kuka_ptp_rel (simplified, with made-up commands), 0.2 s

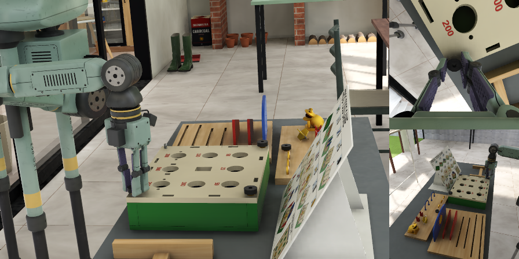R joints 114 108 -80 107 -71 94 -69, 472 -392 104, 0 0 -100, 90 -44 0, 25. Torso joints 563. Base. Camera 876 -1640 611, -20 94 -29, 98 18 -7

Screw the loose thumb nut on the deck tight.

PTP_REL {A1 0.61, A2 2.41, A3 -1.67, A4 0.09, A5 1.71, A6 -2.66, A7 22.71}
GRIP(0.0)
